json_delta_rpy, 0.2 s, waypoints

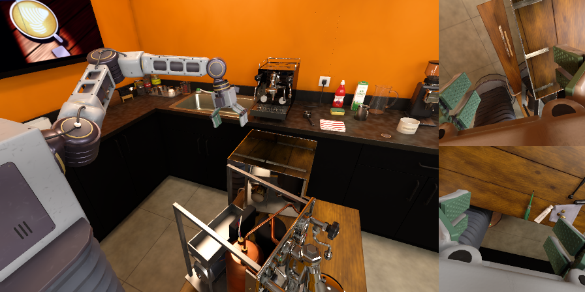R 516 -275 1350, 0 0 -100, 0 -100 0, 112. L 290 722 1251, 22 0 -98, 97 -5 22, 112. Camera 607 -22 1638, -39 76 -52, 90 42 -5

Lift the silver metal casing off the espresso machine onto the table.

{"right": {"position": {"x": 0.1, "y": 0.2, "z": 0.1}, "rotation": {"roll": -0.1, "pitch": 0.0, "yaw": 0.0}}, "left": {"position": {"x": -6.5, "y": 0.4, "z": 7.2}, "rotation": {"roll": -0.3, "pitch": 0.3, "yaw": 0.0}}}
